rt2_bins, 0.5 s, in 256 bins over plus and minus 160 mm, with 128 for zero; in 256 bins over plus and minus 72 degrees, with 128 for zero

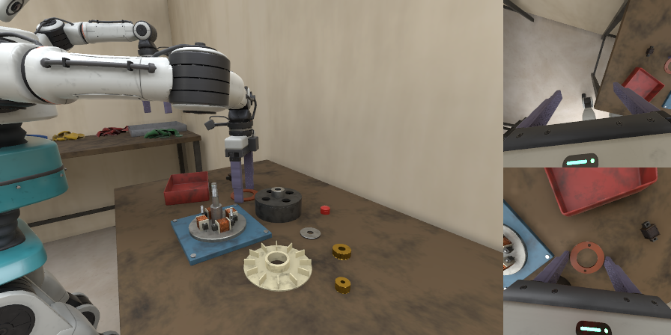R 481 -343 14, 0 0 -100, 93 38 0, 88. L 500 80 240, 0 0 -100, 0 -100 0, 128. Base. Camera -35 -801 292, 74 61 -29, 63 -78 -5

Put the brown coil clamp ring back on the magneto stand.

0 127 128 145 128 128 128 110 128 128 128 128 128 128 0 128 128 128
